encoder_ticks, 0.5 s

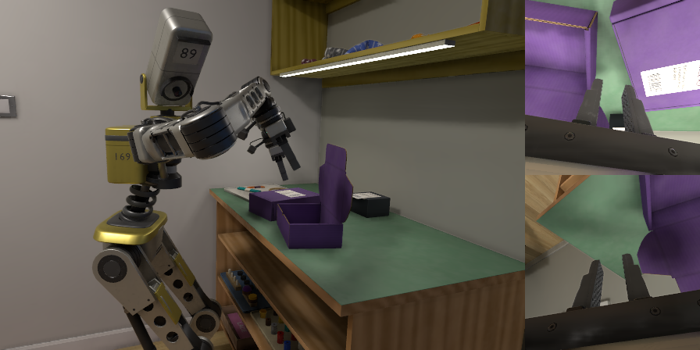R joints 102 55 -73 127 -97 98 -110, 415 -193 266, 50 0 -87, 0 100 0, 26. L joints 126 50 -120 126 88 -70 74, 416 186 167, 34 0 -94, -1 100 0, 26. Torso joints 360. Base. Camera 326 -1144 400, 1 99 -17, 100 0 2
3213,2675,1212,3499,947,3159,800,26,3480,2616,682,3482,3048,1253,2892,26,360,0,0,2048

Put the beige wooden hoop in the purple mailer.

3206,2663,1199,3488,929,3174,852,26,3492,2673,674,3490,3057,1230,2863,66,360,0,0,2049
